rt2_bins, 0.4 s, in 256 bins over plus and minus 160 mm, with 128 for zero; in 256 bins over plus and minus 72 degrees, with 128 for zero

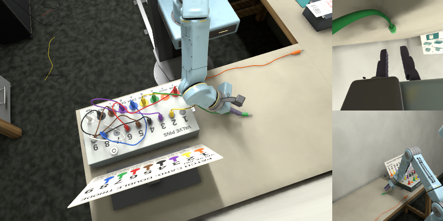R 626 -23 56, 39 73 -56, -88 48 1, 23. Camera 871 -313 780, -42 7 -91, 30 95 -7

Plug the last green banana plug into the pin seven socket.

0 130 134 123 128 128 129 172
